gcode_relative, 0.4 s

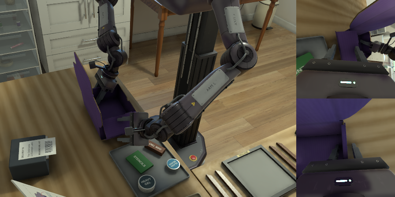R 474 66 822, 49 -3 -87, -4 -100 1, 40. L 475 337 876, 34 -75 -57, -29 -66 69, 60. Base. Camera 788 1008 1623, -41 -66 -63, -88 48 7

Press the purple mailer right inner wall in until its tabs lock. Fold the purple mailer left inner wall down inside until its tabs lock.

T1 G91 G1 X-0.5 Y0.6 Z-0.5 A0.3 B-0.3 C0.0 S40.0
T2 G91 G1 X-0.7 Y-6.7 Z-4.7 A-1.1 B-0.1 C-0.6 S60.2
